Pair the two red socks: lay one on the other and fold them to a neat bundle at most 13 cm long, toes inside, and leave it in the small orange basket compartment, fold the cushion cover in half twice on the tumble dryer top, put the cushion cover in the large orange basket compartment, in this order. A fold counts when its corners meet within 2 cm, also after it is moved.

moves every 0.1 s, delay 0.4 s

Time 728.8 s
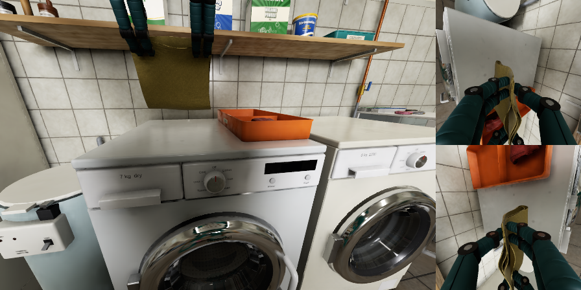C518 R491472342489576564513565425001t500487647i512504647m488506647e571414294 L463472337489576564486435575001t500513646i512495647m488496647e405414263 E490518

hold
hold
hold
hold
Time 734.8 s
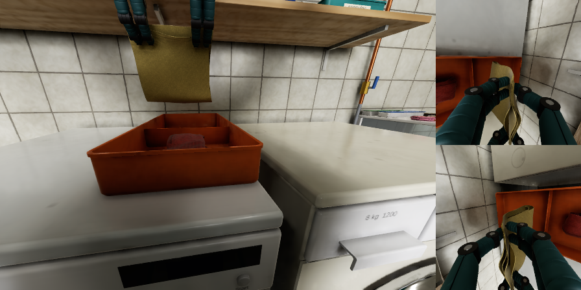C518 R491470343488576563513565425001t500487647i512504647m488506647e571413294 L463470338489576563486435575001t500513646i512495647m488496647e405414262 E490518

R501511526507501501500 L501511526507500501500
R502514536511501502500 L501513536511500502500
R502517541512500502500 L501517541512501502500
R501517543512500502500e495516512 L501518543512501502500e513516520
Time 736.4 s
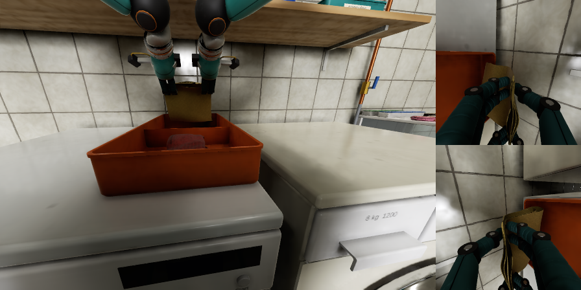C518 R490494386486554583509584447001t500487647i512504647m488506647e562436308 L462495381486554583491416553001t500514646i512495647m488496647e419436284 E490518

R504520478482500497500 L503520479482500497500
R503519480482500497500 L504518480482501497500
R503520481481500497500 L504519481482501497500
R502521482481500497500 L503520483482500497500
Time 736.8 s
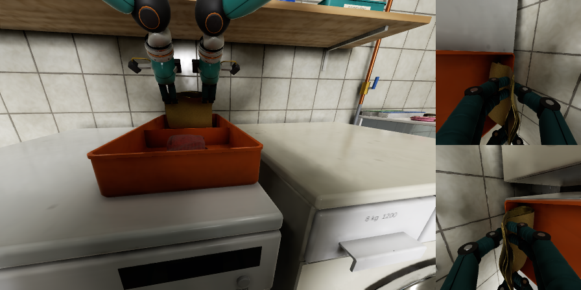C518 R491503379489572569512570429001t500487647i512504647m488506647e561436308 L463503374488572569488430571001t500513646i512495647m488496647e419436284 E490518

R502520485482500497500 L502520486482500497500
R502520487482500497500 L502520487482500497500
R502518489483500498500 L502518489483500497500
R501517490485499498500 L502516491485500497500
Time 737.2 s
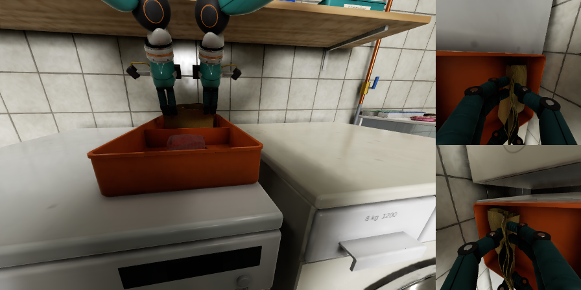C518 R492512370492588547514547413001t500487647i512504647m488506647e561439309 L465512365492588547486452587001t500513646i512495647m488496647e419439285 E490518

R501514493487499498500e488512503 L501514493487500498500
R501513494489500498500 L501512495489500498500
R501511497492500498500 L500511497492500499500
R501508499495500499500 L500508499495500499500
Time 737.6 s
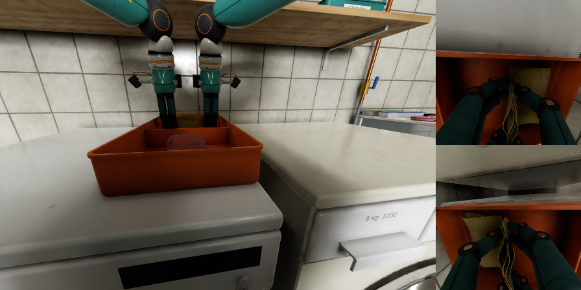C518 R493520364496597523516523404001t500487647i512505648m488507647e557446311 L466521360496597523484477596001t500513646i512494647m488496647e422447288 E490518

R501505500
R501505500 Lt500471484
hold
hold
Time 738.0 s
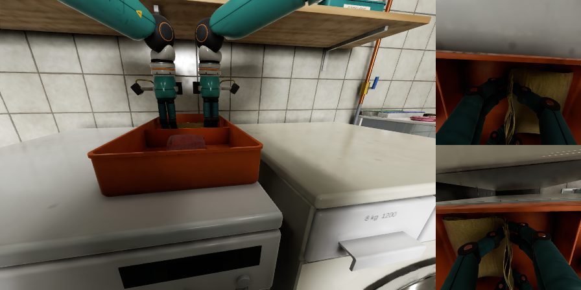C518 R493523362498599511517511402001t500488646i512506648m488508648e554450312 L466525357499599510484490598001t500512645i512493648m488495648e425451290 E490518

R501503501t500526485i500479488m500479488 L500500501t500475487i500520489m500520489
R501502501t500508494i500497495m500497495 L499498501t500493495i500502496m500502496
R501501500499500499500t500486499i500518498m500518498 L499497501499500500500t500514500i500481499m500481499
R501499500t500477500i500521499m500521499 L500497500t500522500i500480499m500478499
R501498500499500500500t500474501i500527499m500526500 Lt500525502i500474500m500474500
Rt500485501i500517500m500515500 L501498499t500514501i500484500m500484500
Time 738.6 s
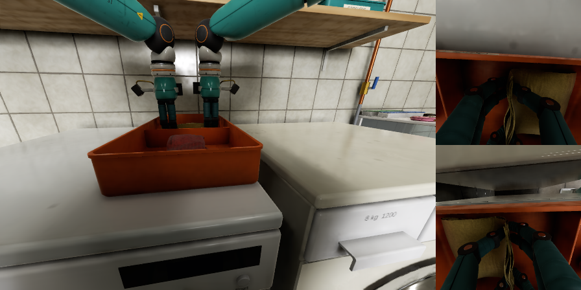C518 R493523362498599511517511402002t500488646i512506648m488508648e554450312 L466525358499599510484490598001t500512645i512493648m488494648e425451290 E490518

Rt500495500i500508500m500507500 L500499499499500500500t500505500i500492500m500492500
R500500499m500501500
R500500499499500500500t500501500 L500500499t500499500
Rm500499500
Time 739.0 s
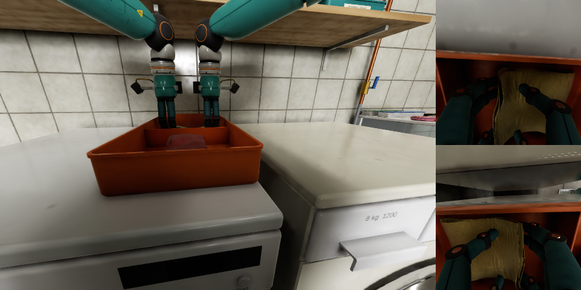C518 R494523362498600509517509402045t500467645i512529646m488530647e553450312 L466523357499600509484491598044t500533645i512471647m488472647e425451290 E490518

R500500499 L500500499499500500500
hold
R500499500 L500500499
R500499500499500499500
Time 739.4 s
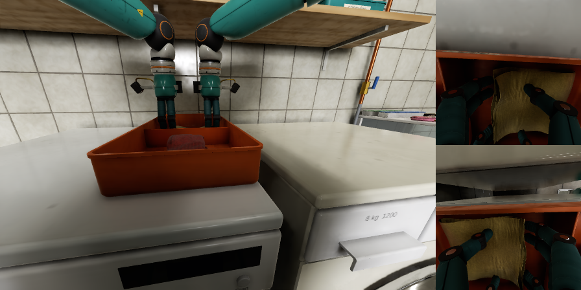C518 R494523362498600508517508402051t500465645i512533647m488534646e553450312 L466523357499600508484491598051t500535645i512467647m488467647e425451290 E490518

hold
R500500498 L500499500499500500500
R500497498 L501497499
R500493498501500501500 L501493498501500500500
